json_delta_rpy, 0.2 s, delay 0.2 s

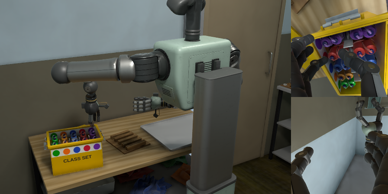R 526 -13 299, 57 82 -1, -82 57 0, 102, tips 0 -61 145, 23 59 147, 0 59 147, -23 59 147. L 545 265 226, 13 -4 -99, -79 60 -13, 46, tips 0 7 143, 23 -54 147, 0 -57 146, -23 -30 147. Base. Camera -918 903 963, 78 -53 -35, -56 -83 -1

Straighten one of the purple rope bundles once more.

{"left": {"position": {"x": -0.4, "y": 0.4, "z": -0.6}, "rotation": {"roll": 0.9, "pitch": 0.2, "yaw": -8.4}}}
